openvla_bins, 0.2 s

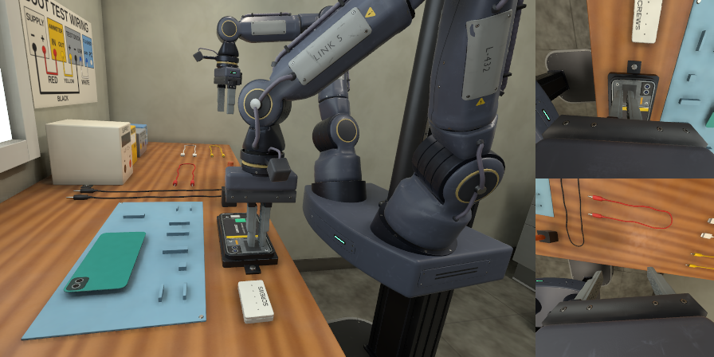R -133 -219 915, -8 96 28, -45 -28 85, 80. L -19 102 497, -7 96 27, -98 -2 -20, 7. Camera 1085, 7 -96 -27

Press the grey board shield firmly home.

128 128 128 128 128 128 185 127 129 126 128 134 130 20
